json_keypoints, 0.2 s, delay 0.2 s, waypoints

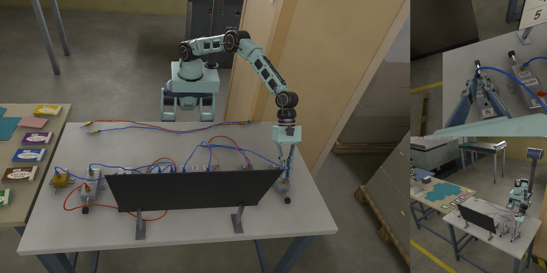R 774 319 1019, 61 2 -79, 1 -100 -2, 10. Base. Camera 1406 -137 1809, -72 14 -68, 11 99 9
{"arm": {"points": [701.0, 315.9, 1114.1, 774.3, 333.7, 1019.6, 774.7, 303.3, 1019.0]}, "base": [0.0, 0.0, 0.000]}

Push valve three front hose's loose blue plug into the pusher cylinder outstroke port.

{"arm": {"points": [703.8, 317.7, 1075.7, 772.4, 328.9, 977.3, 772.6, 308.5, 977.3]}, "base": [0.3, 0.0, 0.000]}
